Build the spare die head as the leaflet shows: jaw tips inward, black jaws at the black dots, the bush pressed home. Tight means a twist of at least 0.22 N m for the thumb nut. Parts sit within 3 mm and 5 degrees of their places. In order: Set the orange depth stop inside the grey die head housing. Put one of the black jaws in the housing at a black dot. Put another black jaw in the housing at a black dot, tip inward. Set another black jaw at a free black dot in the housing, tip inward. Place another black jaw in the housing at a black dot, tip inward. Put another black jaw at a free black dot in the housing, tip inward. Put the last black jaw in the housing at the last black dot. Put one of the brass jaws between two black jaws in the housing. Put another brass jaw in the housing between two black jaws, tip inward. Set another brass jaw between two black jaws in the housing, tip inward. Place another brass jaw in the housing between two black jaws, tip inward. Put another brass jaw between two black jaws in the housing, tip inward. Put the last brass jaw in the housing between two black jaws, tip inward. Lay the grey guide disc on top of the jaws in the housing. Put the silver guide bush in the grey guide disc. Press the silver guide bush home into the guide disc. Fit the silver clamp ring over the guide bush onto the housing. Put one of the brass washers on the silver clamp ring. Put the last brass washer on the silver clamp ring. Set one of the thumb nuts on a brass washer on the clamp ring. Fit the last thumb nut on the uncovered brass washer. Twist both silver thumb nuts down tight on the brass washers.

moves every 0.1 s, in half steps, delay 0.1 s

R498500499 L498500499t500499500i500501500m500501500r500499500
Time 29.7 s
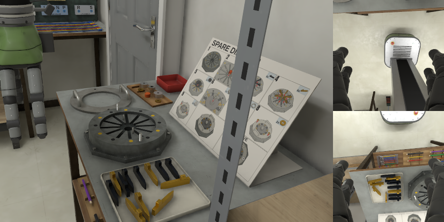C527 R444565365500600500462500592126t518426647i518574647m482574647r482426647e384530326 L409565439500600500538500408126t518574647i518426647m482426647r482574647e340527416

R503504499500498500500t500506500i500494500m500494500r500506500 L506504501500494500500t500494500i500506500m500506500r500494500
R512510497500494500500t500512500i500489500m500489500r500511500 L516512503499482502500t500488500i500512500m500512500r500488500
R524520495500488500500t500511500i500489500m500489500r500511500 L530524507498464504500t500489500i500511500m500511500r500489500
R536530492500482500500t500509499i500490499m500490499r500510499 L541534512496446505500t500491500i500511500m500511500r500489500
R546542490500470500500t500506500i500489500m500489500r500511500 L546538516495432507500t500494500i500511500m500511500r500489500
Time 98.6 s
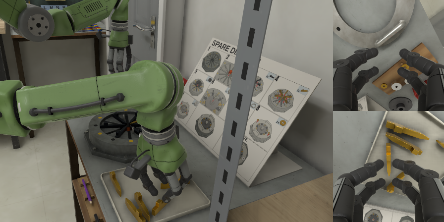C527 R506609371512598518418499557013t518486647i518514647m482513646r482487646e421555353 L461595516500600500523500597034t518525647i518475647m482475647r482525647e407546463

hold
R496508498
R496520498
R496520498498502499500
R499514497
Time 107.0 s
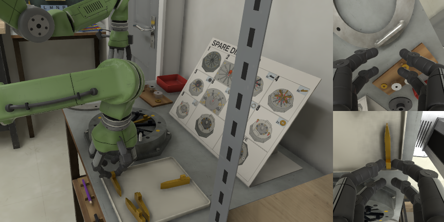C527 R474613392487596525410499456006t519490647i518512647m482509647r482490647e410554349 L461595516500600500523500597034t518525647i518475647m482475647r482525647e407547463

Ri500501500r500505500
Rt500505498i500494498m500495497r500505498
Rt501514494i500482492m500483491r500516491
Rt501521489i500472484m500473482r500526483
R498494499t500522487i500469481m500470480r500529481
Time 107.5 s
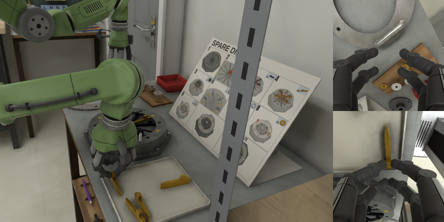C527 R474613392487596525410499456002t519492646i518510646m482505646r482495645e410554349 L461595516500600500523500597034t518525647i518475647m482475647r482525647e407547463

R498482499t500521488m500471481r500528482
R498466504i500469482
R494446513500496500500
R489442535498486499500
R483456569496474498500
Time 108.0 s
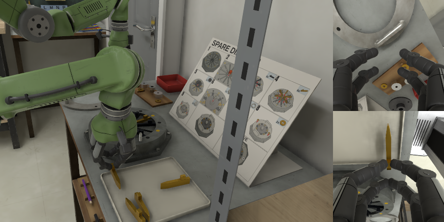C527 R473603395487596524412500452002t519492646i518510646m482504645r482495645e411552349 L461595516500600500523500597034t518525647i518475647m482475647r482525647e407547463

R476472590496462498500
R474484598499456497500
R472490602499452497500
R472492603497450497500
R473492600497452497500
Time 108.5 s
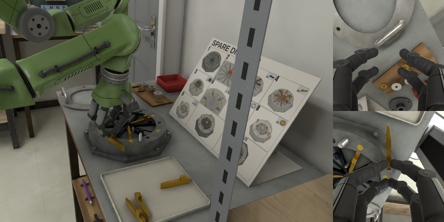C527 R466599422482597513439499421002t519492646i518510646m482504645r482495645e425551358 L461595516500600500523500597034t518525647i518475647m482475647r482525647e407547463

R473492600499454497500
R476494594501460498500
R479502582502470496500
R484512561501480498500
R493522532
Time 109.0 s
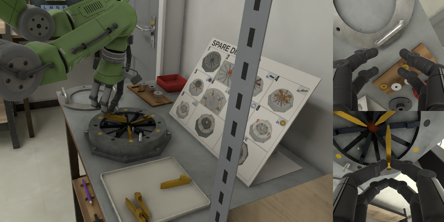C527 R460599445481598505468499405002t519492646i518510646m482504645r482495645e434548375 L461595516500600500523500597034t518525647i518475647m482475647r482525647e407547463

R498520510
R501510498503500499500
Ri501469482
Ri501469482
R498498499i501469482
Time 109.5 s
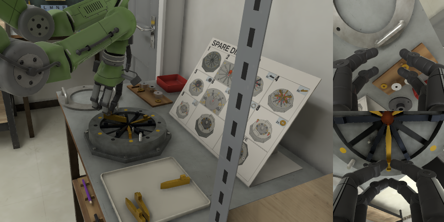C527 R460602447481598506469499405002t519492646i518510646m482504645r482495645e434549376 L461595516500600500523500597034t518525647i518475647m482475647r482525647e407547463

R498500499i501469482
R498504499i502469482
R498508499i502469482
R498510499501500498500i502469482
R499510497t499520489i502469482
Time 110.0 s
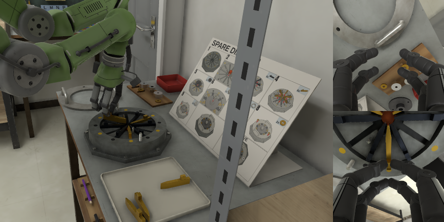C527 R460604447481598506469499405002t519492646i518510646m482504645r482495645e434549376 L461595516500600500523500597034t518525647i518475647m482475647r482525647e407547463

R499512497i502469482
R496512498i502469482
R494510499i502469482
R494508499i502469482
Ri502469481
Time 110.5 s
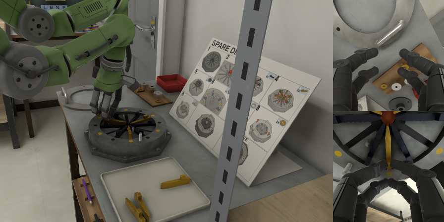C527 R459607447481598506469500405002t518492646i518510646m482504645r482495645e433550376 L461595516500600500523500597034t518525647i518475647m482475647r482525647e407547463

Ri502469481
Ri502469481
Ri502469482
Rt500511495i501483492m500484492r500515492
R496500498498500499500t499500500i500499500m500499500r500501500
Rt500499500i500501500m500501500r500499500
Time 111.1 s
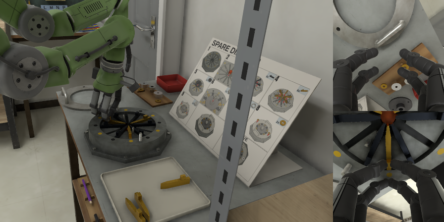C527 R459607447482598505468499405003t518491646i518511646m482505646r482494646e433550376 L461595516500600500523500597034t518525647i518475647m482475647r482525647e407547463

R497498497t500499500i500501500m500501500r500499500
R499490497502500501500t500498499i500501499m500501499r500499499
R501478498t500498499i500502499m500502499r500498499
R506468481502502501500t500497500i500503500m500502500r500498500
R518464455499506502500t500498500i500502500m500505500r500496500
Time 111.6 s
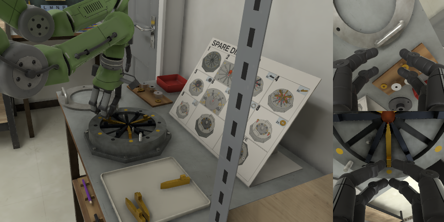C527 R460602445481598506467500405011t518487646i518514646m482508646r482491645e433549375 L461595516500600500523500597034t518525647i518475647m482475647r482525647e407547463

R527474429499514502500t501499501i500500501m500505501r500496501
R535492411501522503500t501499501m500505501r500496501
R540506400501530503500
R541512398501534503500
R543512399501538503500
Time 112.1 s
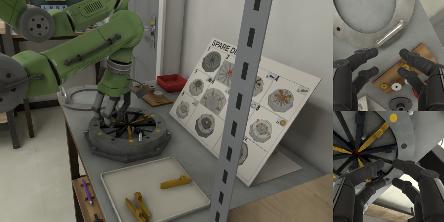C527 R470602420481597513445500417012t519486647i518514647m482514647r482486646e428551361 L461595516500600500523500597034t518525647i518475647m482475647r482525647e407547463

R543512399501540503500
R542512400501540503500
R543512399501538503500
R543512399501536503500
R544514397501534503500
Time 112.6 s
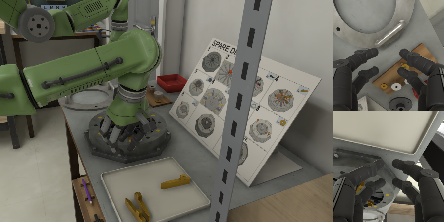C527 R481604397484596521421500439012t519486647i518514647m482514647r482486646e421552353 L461595516500600500523500597034t518525647i518475647m482475647r482525647e407547464

R541514402500530500500
R535514411500524500500
R527514429500516500500
R518514453498508499500
R510512474
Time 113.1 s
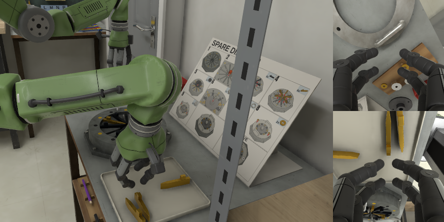C527 R490608376487596525411500455012t519486647i518514647m482514647r482486646e421552353 L461595516500600500523500597034t518525647i518475647m482475647r482525647e407547463

hold
hold
hold
R498510499
R499520497500502500500
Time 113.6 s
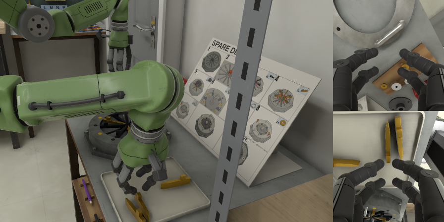C527 R491610375488596525411500455012t519486647i518514647m482514647r482486646e422553353 L461595516500600500523500597034t518525647i518475647m482475647r482525647e407547463

R499520497
R498516499
R498508499
hold
hold
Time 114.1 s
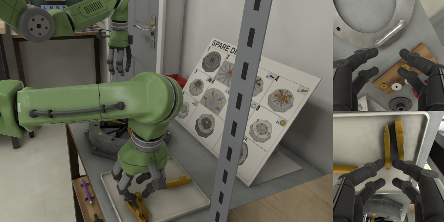C527 R491613375488596525410500456012t519486647i518514647m482514647r482486646e422553353 L461595516500600500523500597034t518525647i518475647m482475647r482525647e407547463

hold
Rt500503500i500497500m500497500r500502500
Rt500506500i500495500m500495500r500504500
Ri500495500m500495500r500504500
Ri500494500m500495500r500504500
Rt500500499i500499499m500495500r500504500
Rm500495500r500504500
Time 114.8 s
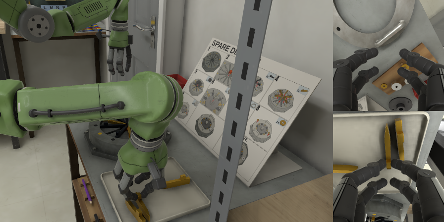C527 R491613375488596525410500456005t519489647i518511648m482507647r482491646e421553353 L461595516500600500523500597034t518525647i518475647m482475647r482525647e407547463

Rr500505500
Rt500510496i500485494m500489494r500511495
Rt500518491i500474487m500478486r500522487
Rt500524487i500467480m500470479r500529480
Ri500468481
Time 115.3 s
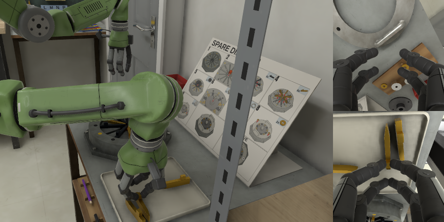C527 R491613375488596525410500456002t519491646i518509646m482505646r482494646e421553353 L461595516500600500523500597034t518525647i518475647m482475647r482525647e407547463

R498488499m500471481r500527482
R497474501500498500500t500522488
R493458512498492499500
R483446528498482499500
R469452554498458499500
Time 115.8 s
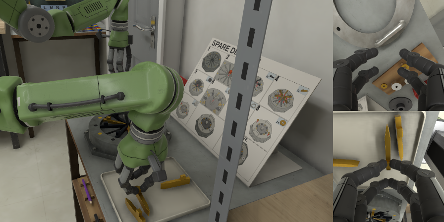C527 R490607377487596523412500452002t519491646i518509646m482504646r482495645e421551353 L461595516500600500523500597034t518525647i518475647m482475647r482525647e407547463

R457464577498438499500
R453474586498422499500
R451480586498414499500
R455482581499412497500
R457482577502410496500
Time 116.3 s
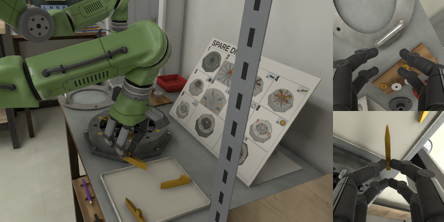C527 R478598397478597508460499408002t519491646i518509646m482504646r482495645e425546356 L461595516500600500523500597034t518525647i518475647m482475647r482525647e407547463

R460480576503410497500
R462480577501412498500
R460482581502414496500
R462488581503418497500
R470510568503434499500
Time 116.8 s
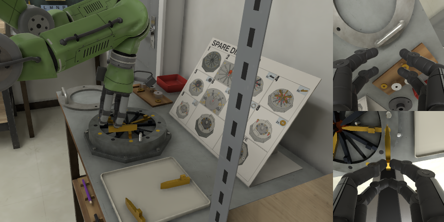C527 R466594421482598489548499412002t519491646i518509646m482504646r482495645e431539366 L461595516500600500523500597034t518525647i518475647m482475647r482525647e407547463

R478532549503454499500
R487540525504474500500
R496534505
R500520496
hold
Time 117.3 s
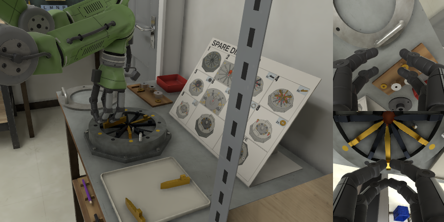C527 R463602428485598486567500426002t519491646i518509646m482504646r482495645e432542371 L461595516500600500523500597034t518525647i518475647m482475647r482525647e407547463

hold
hold
R498502499
R498506499499502497500
R498510499
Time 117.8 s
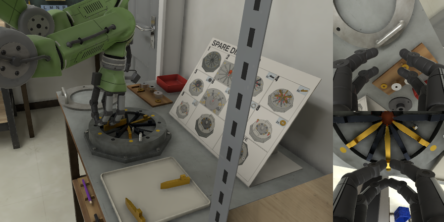C527 R463603428486598487566499425002t519491646i518509646m482504646r482495645e431543370 L461595516500600500523500597034t518525647i518475647m482475647r482525647e407547463

R499512497
R499512497
R499512497
R498512495
R496510494
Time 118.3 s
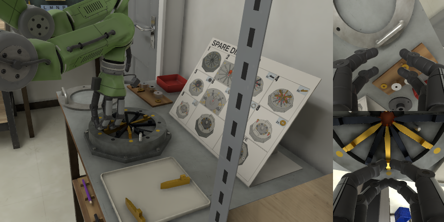C527 R463607428486598486566499425002t519491646i518509646m482504646r482495645e431544370 L461595516500600500523500597034t518525647i518475647m482475647r482525647e407547463

hold
R497500497
hold
hold
R497500497501500498500t500512495i500483493m500485492r500515493
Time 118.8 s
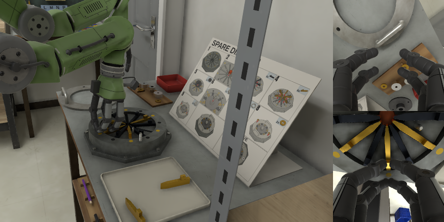C527 R463607427486598487566499425002t519491646i518509646m482504646r482495645e431544370 L461595516500600500523500597034t518525647i518475647m482475647r482525647e407547463

Rt499500500i500499500m500499500r500501500
Rt500499500i500501500m500501500r500499500
R499496497499500502500t500499500m500501500r500499500
R500486496t500498499i500501499m500501499r500499499
R504476491t500498499i500502499m500502499r500498499
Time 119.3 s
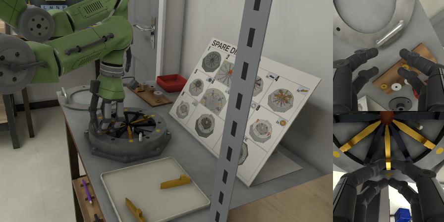C527 R463607427486598486566499425006t518489647i518511647m482507646r482492646e431544370 L461595516500600500523500597034t518525647i518475647m482475647r482525647e407547463

R518474469500502500500t500497500i500503500m500502500r500497500
R536480444500504500500t500498500i500502500m500505500r500496500
R548492425500510500500m500505501r500496501
R555504415499514502500i500501500m500505501r500497501
R560510415499516502500r500498501
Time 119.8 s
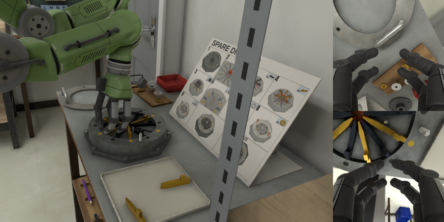C527 R472602414485598488562500421012t518486646i518513646m482512646r482488646e430542363 L461595516500600500523500597034t518525647i518475647m482475647r482525647e407547463

R566510420497518501500
R576510431498520499500r500499500
R585510441498520499500t500500501
R590510450497518501500
R596508457498518499500
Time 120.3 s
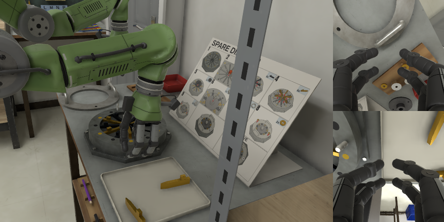C527 R492605396481598490547500412012t518486647i518514646m482514647r482486646e439542363 L461595516500600500523500597034t518525647i518475647m482475647r482525647e407547463

R589508463500514500500
R575510470500510500500
R553512480
R530510487
R511506494
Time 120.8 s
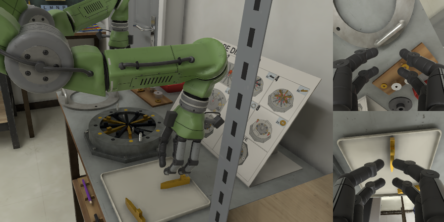C527 R512609388479597492538501408012t518486647i518514646m482514647r482486646e453540365 L461595516500600500523500597034t518525647i518475647m482475647r482525647e407547463

hold
hold
hold
R501510498501502498500
R499520497501504498500
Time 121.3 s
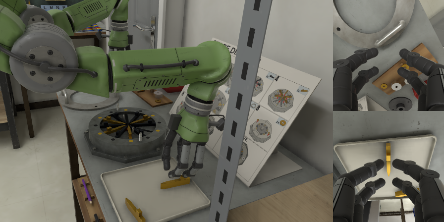C527 R513609388480598492538500408012t518486647i518514646m482514647r482486646e453541365 L461595516500600500523500597034t518525647i518475647m482475647r482525647e407547463

R498520499
R498514499500502500500
R498506499
hold
hold
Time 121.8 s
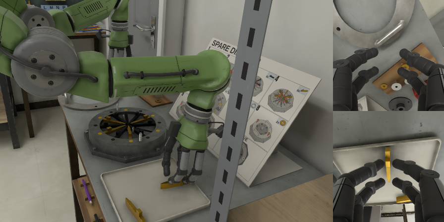C527 R513614387480598492536500407012t518486647i518514646m482514647r482486646e454542365 L461595516500600500523500597034t518525647i518475647m482475647r482525647e407547463

Rt500504500i500498500m500497500r500503500
Rt500506500i500496500m500495500r500505500
Rt500506500i500496500m500495500
Rt500506500i500495500m500495500r500505500
Rt500501499i500501500m500495500r500505500
Rt500500499m500495500r500505500
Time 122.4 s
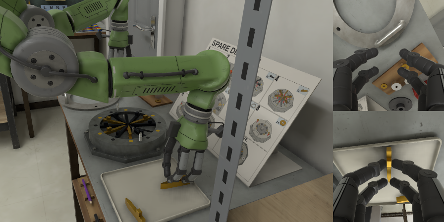C527 R513613388480598492536500407005t518491648i518512647m482508647r482492647e454542365 L461595516500600500523500597034t518525647i518475647m482475647r482525647e407547463

Rt500511495i500486494m500489494r500510494
Rt500519491i500474487m500478487r500521487
Rt500524487i500467481m500471480r500529481
R498486499i500467481r500528482
R498472499
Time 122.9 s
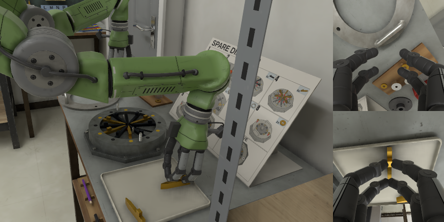C527 R513613387480598492536500407002t518494646i518511646m482504645r482495645e453542365 L461595516500600500523500597034t518525647i518475647m482475647r482525647e407547463

R497450503500498500500
R491434509498492499500
R476434535498478499500
R459448563499464502500
R449466580498454504500
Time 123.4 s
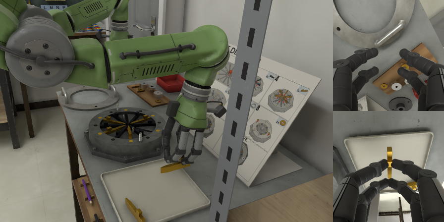C527 R509599393482598490547499412002t518494646i518511646m482504645r482495645e450536368 L461595516500600500523500597034t518525647i518475647m482475647r482525647e407547463

R447482586498448505500e488474536 Le502502501
R445490589498442504500e488472541 Le502504501
R448490588498438504500
R446490588498436504500
R448488588499436502500
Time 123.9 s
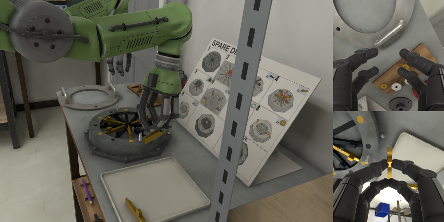C527 R495595417487597478585499448002t518494646i518511646m482504645r482495645e446530379 L461595516500600500523500597034t518525647i518475647m482475647r482525647e407547463

R448488588497438501500
R447488590497440501500
R447490590499446502500
R448496588499450502500
R458516571500460500500
